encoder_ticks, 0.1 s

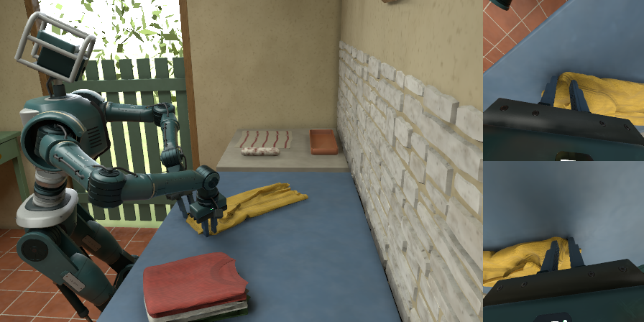R joints 70 55 -84 90 -89 72 92, 484 -269 816, 0 24 -97, -87 -48 -12, 19. L joints 86 -4 -107 84 74 -66 32, 423 -122 816, 21 -12 -97, 87 48 13, 25. Torso joints 361. Base. Camera 437 -1455 1449, 13 94 -32, 99 -15 -4
2849,2678,1093,3073,1032,2869,3100,19,3027,2004,826,3009,2896,1298,2416,25,361,0,0,2048

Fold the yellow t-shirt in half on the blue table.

2850,2670,1095,3066,1029,2863,3099,9,3026,2012,826,3001,2899,1302,2400,15,361,0,0,2048
